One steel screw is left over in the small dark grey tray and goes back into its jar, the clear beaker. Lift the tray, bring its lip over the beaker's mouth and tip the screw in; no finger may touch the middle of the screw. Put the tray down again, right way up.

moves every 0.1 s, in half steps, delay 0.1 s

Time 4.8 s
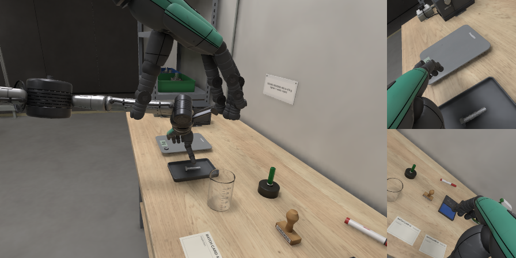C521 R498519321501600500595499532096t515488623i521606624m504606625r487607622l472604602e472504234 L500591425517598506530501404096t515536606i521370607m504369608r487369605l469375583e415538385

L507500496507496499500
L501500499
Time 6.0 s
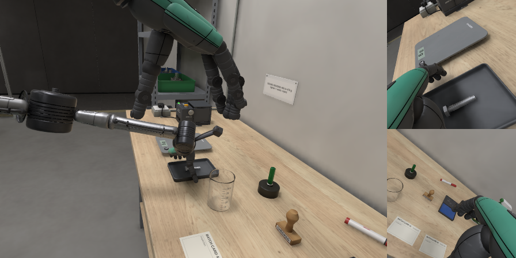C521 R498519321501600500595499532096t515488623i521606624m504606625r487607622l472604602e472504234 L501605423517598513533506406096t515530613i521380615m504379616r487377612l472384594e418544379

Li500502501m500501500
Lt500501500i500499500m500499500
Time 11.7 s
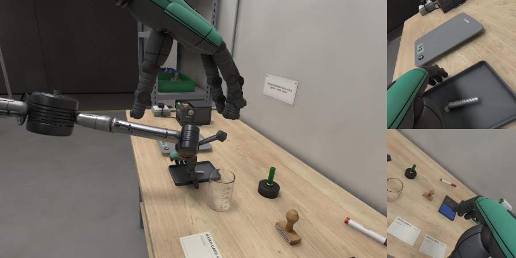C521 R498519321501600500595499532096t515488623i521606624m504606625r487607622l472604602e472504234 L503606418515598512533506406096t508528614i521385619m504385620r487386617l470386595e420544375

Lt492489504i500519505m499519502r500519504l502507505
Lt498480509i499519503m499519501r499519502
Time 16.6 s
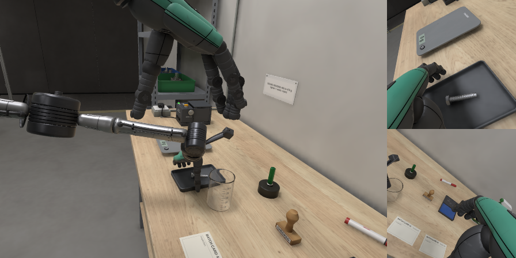C521 R498519321501600500595499532096t515488623i521606624m504606625r487607622l472604602e472504234 L507604408519598508539499408096t496511620i521377613m504377614r488376611l471382591e424544371

L500504500
Lt499499500
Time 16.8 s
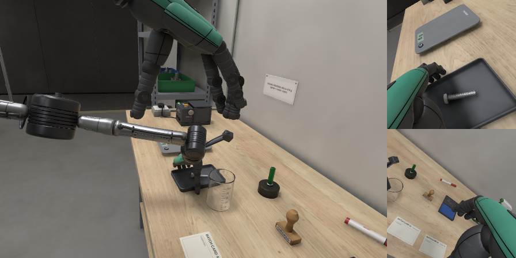C521 R498519321501600500595499532096t515488623i521606624m504606625r487607622l472604602e472504234 L507605408519598507539499408096t496511620i521377613m504377614r488376611l471382591e424544371

L500502500
Lt499504498i501505504m500505505r499505505l496503503
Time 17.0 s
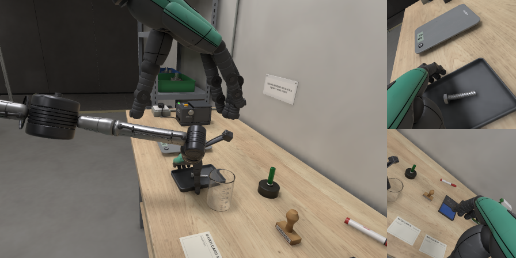C521 R498519321501600500595499532096t515488623i521606624m504606625r487607622l472604602e472504234 L507605408519598507539499408096t496511620i521377613m504377614r488376611l471382591e424544371

Lt499506498m500508505r499512506l499508507
Lt499507497i501513506m500512504r498513506l500508507
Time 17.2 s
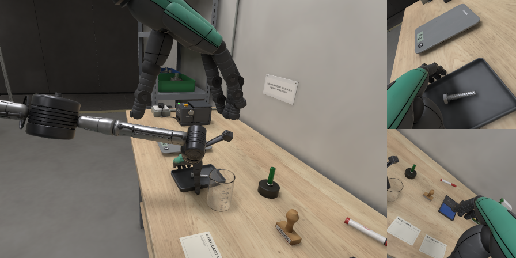C521 R498519321501600500595499532096t515488623i521606624m504606625r487607622l472604602e472504234 L507605408519598507539499408096t495514619i522380616m504380617r487381615l469386595e424544371

Lt501496502i500513506m499514504r499514505l502508506
Lt503487504i500514505m500505505r500505504l498498499
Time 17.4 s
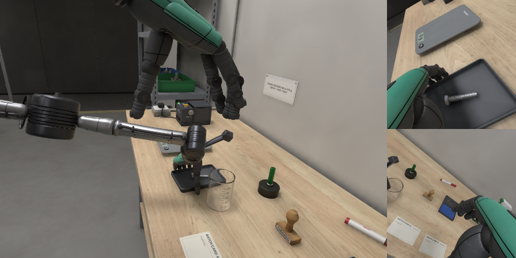C521 R498519321501600500595499532096t515488623i521606624m504606625r487607622l472604602e472504234 L507605408519598508539500408096t495517618i522386618m504385619r487385616l470390599e424544371

Lt504480505i499505503m500505504r500503503l500502501
Lt507466506i499514503m500508504r501512504l501502501
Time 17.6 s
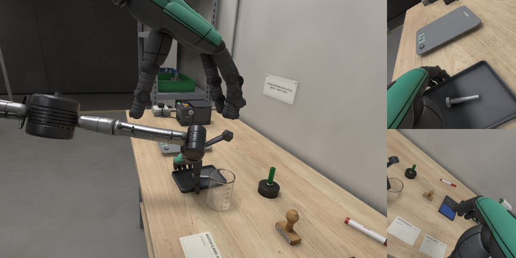C521 R498519321501600500595499532096t515488623i521606624m504606625r487607622l472604602e472504234 L507604408519598509539501408096t497511620i523389620m504387621r487388619l470391599e424544370

Lt507468505m500514502r501514503
Lt506472505i499517504l501501501
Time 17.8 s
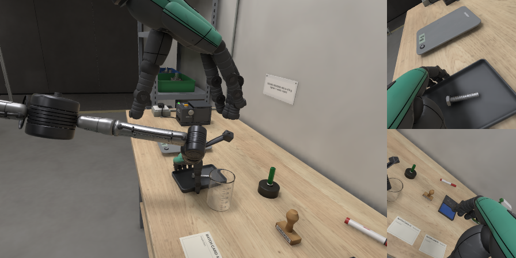C521 R498519321501600500595499532096t515488623i521606624m504606625r487607622l472604602e472504234 L507605408518598509539501408096t499509621i523388620m504387622r487389619l471394601e424544370

Lt503471504r500512503l500498499
Lt500470504i499513504m500511502l499496498
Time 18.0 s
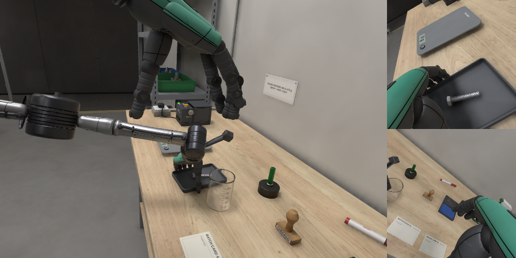C521 R498519321501600500595499532096t515488623i521606624m504606625r487607622l472604602e472504234 L507605408518598509539501408096t502510621i523389620m504389622r487390619l472395602e424544370

Lt499469504
Ll499499499
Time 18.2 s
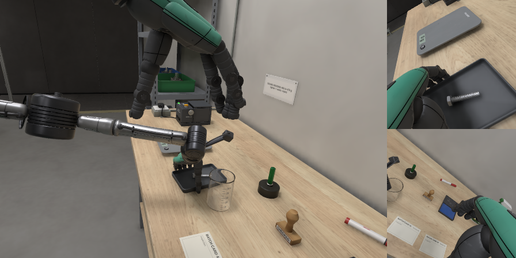C521 R498519321501600500595499532096t515488623i521606624m504606625r487607622l472604602e472504234 L507605408518598509539501408096t501510621i523389620m504389622r487390619l471393600e424544370

L501506499
L500494500499500499500
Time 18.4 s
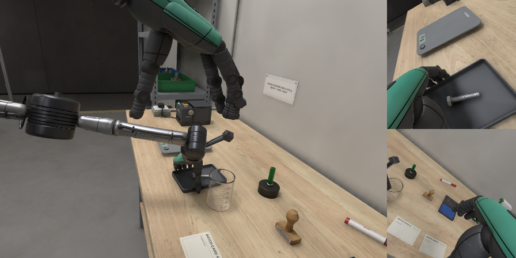C521 R498519321501600500595499532096t515488623i521606624m504606625r487607622l472604602e472504234 L507605408518598509539501408096t500510621i523389620m504389622r487390619l471393601e424544370

L499484499500500500500
L499474501
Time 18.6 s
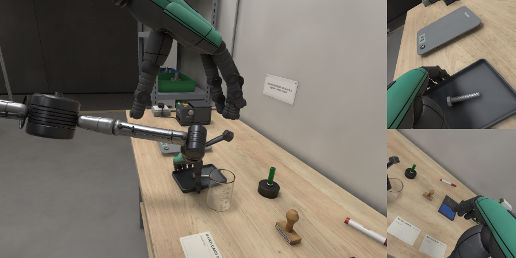C521 R498519321501600500595499532096t515488623i521606624m504606625r487607622l472604602e472504234 L507604408518598509539501408096t500511621i523389620m504389622r487390619l472394601e424544370

L499470501
L497470500
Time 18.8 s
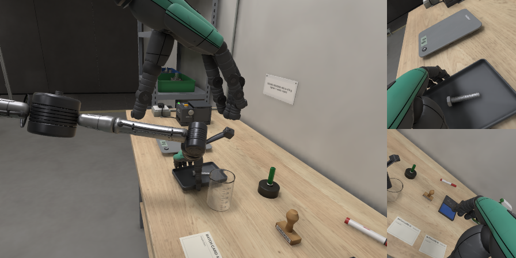C521 R499519321500600500595500532096t515488623i521606624m504606625r487607622l472604602e472504234 L507601408518598509539501408096t500511621i523389620m504390622r487390619l472394601e423543372

L497472497
L499482499
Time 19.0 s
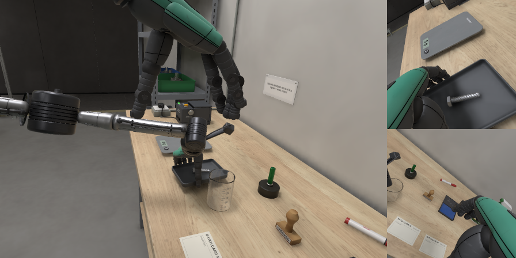C521 R498519321501600500595499532096t515488623i521606624m504606625r487607622l472604602e472504234 L506598408518598509539501408096t500511621i523389620m504390622r487391619l471394601e423542373

L500492500
hold
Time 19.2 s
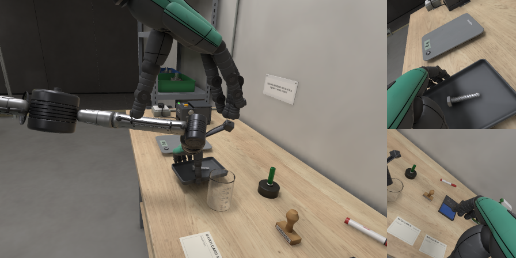C521 R498519321501600500595499532096t515488623i521606624m504606625r487607622l472604602e472504234 L506597408518598509539501408096t500511621i523389620m504390622r487391619l471394601e423542374

hold
L499468496
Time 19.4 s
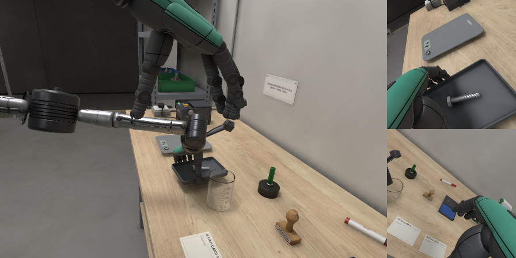C521 R498519321501600500595499532096t515488623i521606624m504606625r487607622l472604602e472504234 L506597408518598509539501408096t500511621i523389620m504390622r487391619l471394601e423542374

L496440496500504500500e490476525
L494428497500516500500
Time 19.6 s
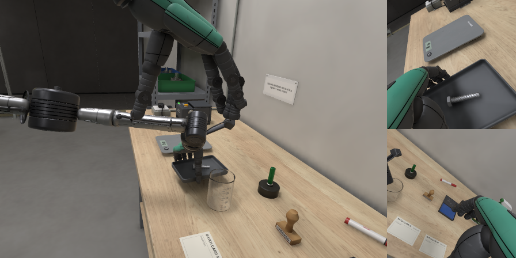C521 R499519321500600500595500532096t515488623i521606624m504606625r487607622l472604602e472504234 L506593408518598509539501408096t500511621i523389620m504390622r487391619l471394601e422541374

L490440498500528500500
L489448497500536500500
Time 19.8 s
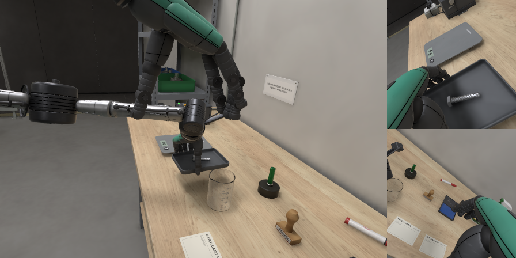C521 R499519321500600500595499532096t515488623i521606624m504606625r487607622l472604602e472504234 L506586407519598508532501405096t500511621i523389620m504390622r487391619l471394601e420538378

L489454497500542500500
L492458497500546500500
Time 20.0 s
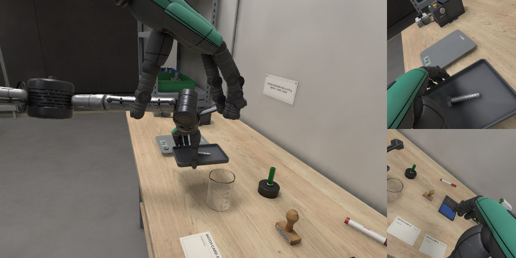C521 R498519321500600500595499532096t515488623i521606624m504606625r487607622l472604602e472504234 L505580407520598504515501401096t500511621i523389620m504390622r487391619l471394601e413537386

L493458498497550503500
L494458500495552507500
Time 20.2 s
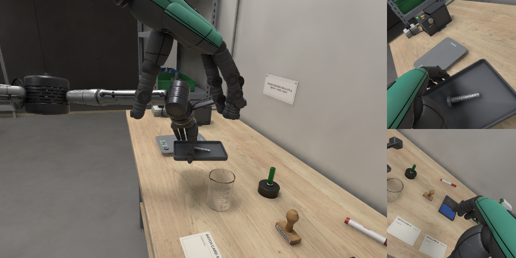C521 R498519321500600500595499532096t515488623i521606624m504606625r487607622l472604602e472504234 L504576406519598500497501400096t500511621i523389620m504390622r487391619l471394601e409536390

L496456498494554511500
L499460499494554511500e478474520
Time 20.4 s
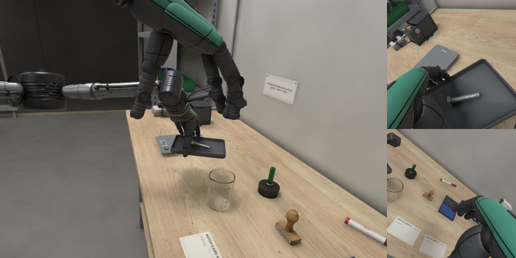C521 R498519321500600500595499532096t515488623i521606624m504606625r487607622l472604602e472504234 L503573406516599496483499401096t500511621i523389620m504390622r487391619l471394601e407535392

L501462499495554512500
L501464499496552514500
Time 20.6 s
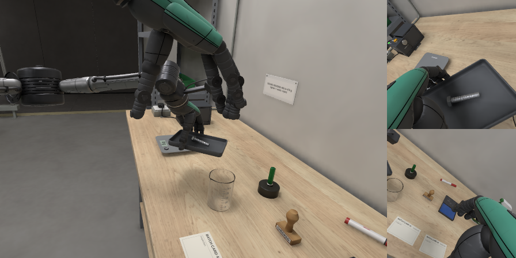C521 R498519321500600500595499532096t515488623i521606624m504606625r487607622l472604602e472504234 L503569406511599491464496407096t500511621i523389620m504390622r487391619l471394601e405533394

L504468496496552517500
L507470496498552515500
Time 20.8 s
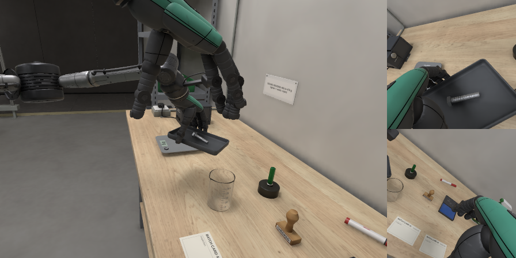C521 R498519321501600500595499532096t515488623i521606624m504606625r487607622l472604602e472504234 L503565405503599488448492415096t500511621i523389620m504390622r487391619l471394601e404531394

L507472493501554516500
L507474493502554517500
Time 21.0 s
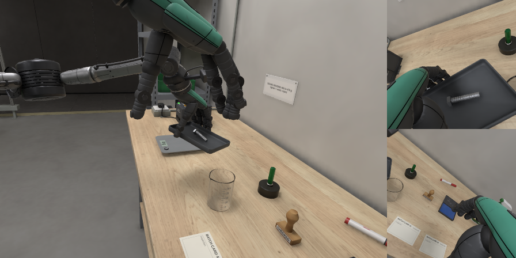C521 R498519321501600500595499532096t515488623i521606624m504606625r487607622l472604602e472504234 L504562405493599488430486430096t500511621i523389620m504390622r487391619l471394601e406528393

L509474492503552516500
L510476491506552516500
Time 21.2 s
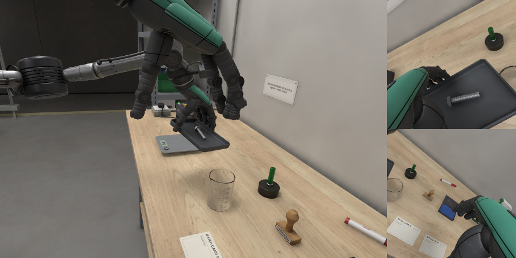C521 R498519321501600500595499532096t515488623i521606624m504606625r487607622l472604602e472504234 L504559404485598491419482445096t500511621i523389620m504390622r487391619l471394601e409526392

L510478491508552517500
L512482489509552516500
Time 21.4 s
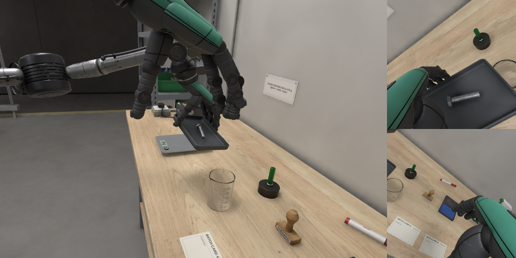C521 R498519321501600500595499532096t515488623i521606624m504606625r487607622l472604602e472504234 L505558404479598495412479456096t500511621i523389620m504390622r487391619l471394601e410525391

L513482488511552515500
L512482486512552513500
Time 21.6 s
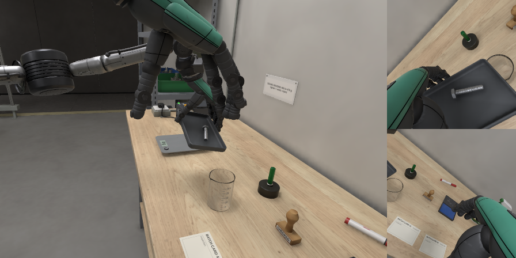C521 R498519321501600500595499532096t515488623i521606624m504606625r487607622l472604602e472504234 L507555403472596505406474477096t500511621i523389620m504390622r487391619l471394601e416522386

L514484485514552512500
L514486485516552512500
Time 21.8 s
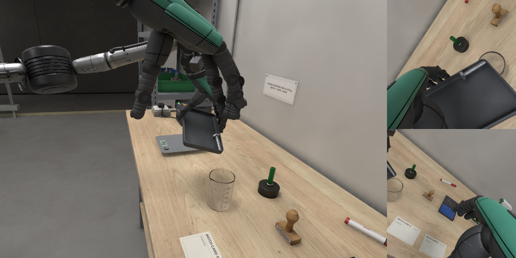C521 R498519321501600500595499532096t515488623i521606624m504606625r487607622l472604602e472504234 L508554402469594514405470493096t500511621i523389620m504390622r487391619l471394601e419519383

L515488484518552511500
L515488484518552511500
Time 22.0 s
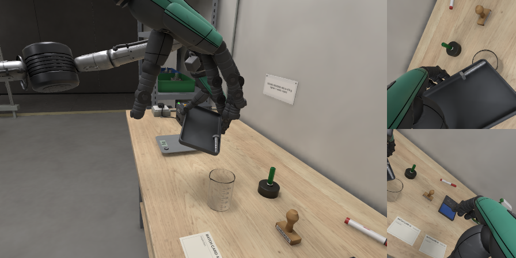C521 R498519321501600500595499532096t515488623i521606624m504606625r487607622l472604602e472504234 L509553401469592523406467506096t500511621i523389620m504390622r487391619l471394601e421519381

L512490484518552508500
L514490482519552507500
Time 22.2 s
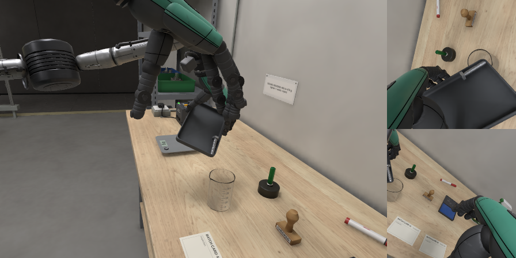C521 R499519321501600500595499532096t515488623i521606624m504606625r487607622l472604602e472504234 L511551399472588537411461524096t500511621i523389620m504390622r487391619l471394601e424517377

L515492484520552504500e503490494
L516494485521552503500
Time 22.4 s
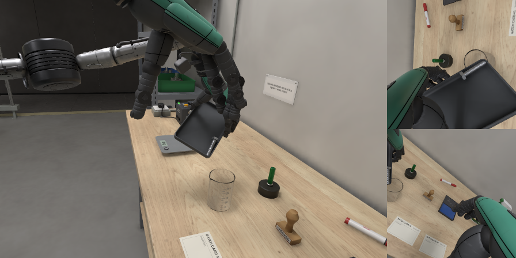C521 R498519321501600500595499532096t515488623i521606624m504606625r487607622l472604602e472504234 L512551398476586546416459535096t500511621i523389620m504390622r487391619l471393601e424516376

L515496487520550501500
L518498487521550500500
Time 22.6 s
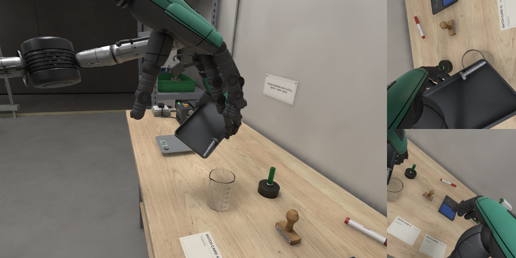C521 R498519321500600500595499532096t515488623i521606624m504606625r487607622l472604602e472504234 L515550397485582556424455547096t500511621i523389620m504390622r487391619l471393601e424515376

L518502490521550497500
L520504490520550495500
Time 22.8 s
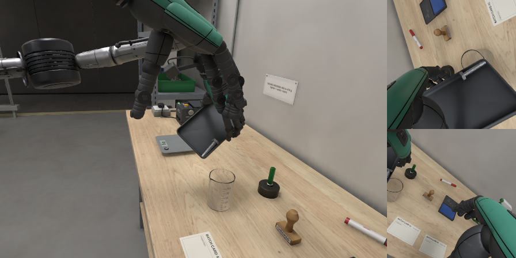C521 R498519321501600500595499532096t515488623i521606624m504606625r487607622l472604602e472504234 L517550396496577564433451556096t500511621i523389620m504390622r487391619l471393601e424516377

L523504493519548494500
L527504497517544492500
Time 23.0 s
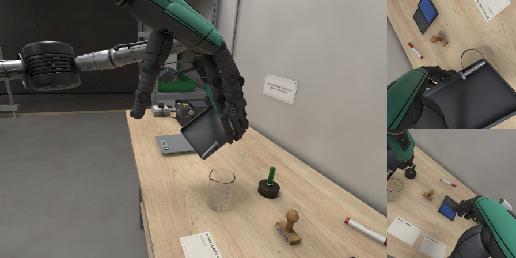C521 R498519321501600500595499532096t515488623i521606624m504606625r487607622l472604602e472504234 L521550395513571569446447565096t500511621i523389620m504390622r487391619l471393601e423518378

L531508502519538491500
L551514505519526488500
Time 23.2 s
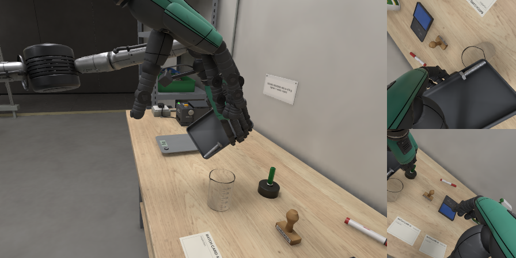C521 R498519321501600500595499532096t515488623i521606624m504606625r487607622l472604602e472504234 L523551396522568570452445568096t500511621i523389620m504390622r487391619l471393601e423519379

L566518511519514488500
L549510507513506491500
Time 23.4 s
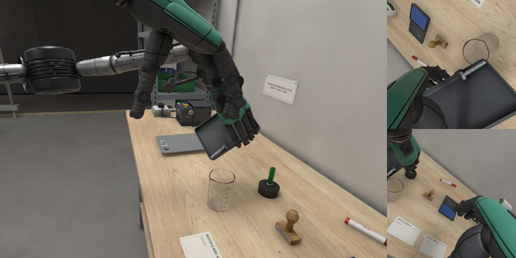C521 R498519321501600500595499532096t515488623i521606624m504606625r487607622l472604602e472504234 L529552397531561573455442568096t500511621i523389620m504390622r487391619l471393601e424520377

L520502501
L501498501501500499500
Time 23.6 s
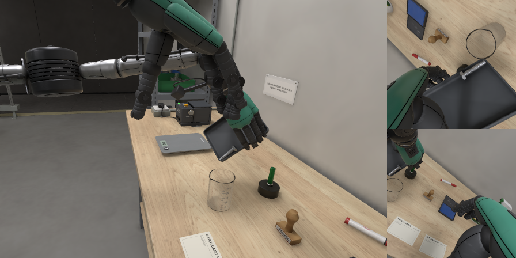C521 R499519321500600500595500532096t515488623i521606624m504606625r487607622l472604602e472504234 L534553397534557575455440566096t500511621i523389620m504390622r487391619l471393601e428520372

hold
hold
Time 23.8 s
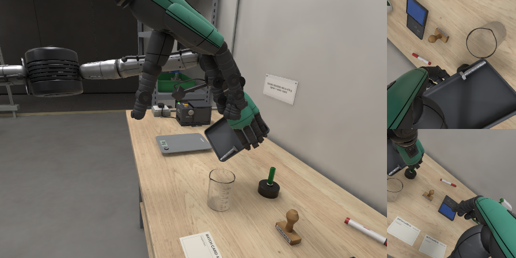C521 R499519321500600500595499532096t515488623i521606624m504606625r487607622l472604602e472504234 L534553397534557575455440566096t500511621i523389620m504390622r487391619l471393601e428520372

hold
hold
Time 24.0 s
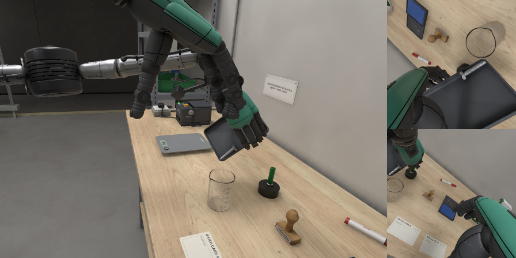C521 R498519321501600500595499532096t515488623i521606624m504606625r487607622l472604602e472504234 L534553398534557575455440566096t500511621i523389620m504390622r487391619l471393601e428520372

L500498497
hold
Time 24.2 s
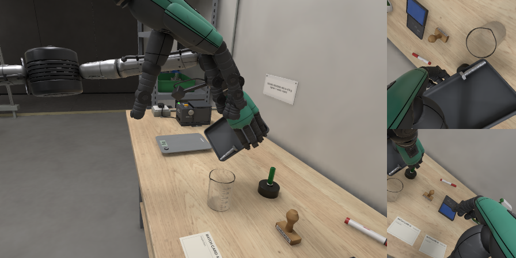C521 R499519321500600500595499532096t515488623i521606624m504606625r487607622l472604602e472504234 L534553397534557575455440566096t500511621i523389620m504390622r487391619l471393601e428520372

hold
hold
L492502491512500492500
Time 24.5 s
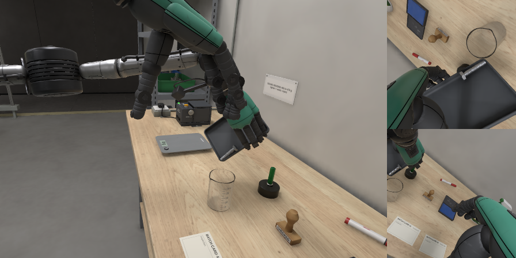C521 R498519321501600500595499532096t515488623i521606624m504606625r487607622l472604602e472504234 L534553397534557575455440566096t500511621i523389620m504390622r487391619l471393601e428520372

L484510482523500484500
L477520478528500480500
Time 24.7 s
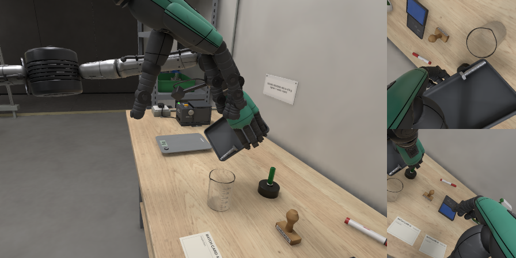C521 R499519321500600500595499532096t515488623i521606624m504606625r487607622l472604602e472504234 L534553397535554576453439564096t500511621i523389620m504390622r487391619l471393601e426521374

L479520476528498480500e464518541
L482516474526498482500e476510527
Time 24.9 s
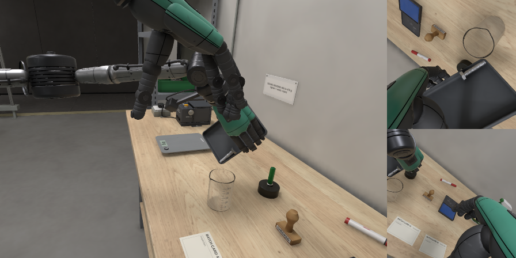C521 R498519321500600500595499532096t515488623i521606624m504606625r487607622l472604602e472504234 L531555394539541583448436556096t500511621i523389620m504390622r487391619l471393601e420525382

L484508474526500484500
L484504474525500486500
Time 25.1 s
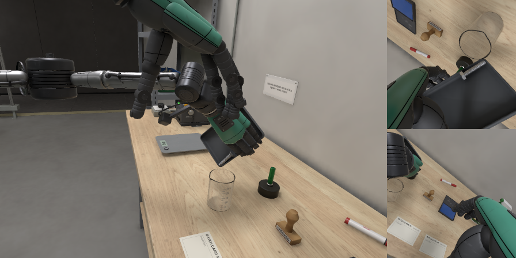C521 R498519321500600500595499532096t515488623i521606624m504606625r487607622l472604602e472504234 L529556392541530586443434550096t500511621i523389620m504390622r487391619l471393601e418525384

L483504475523500484500
L483504478525500483500
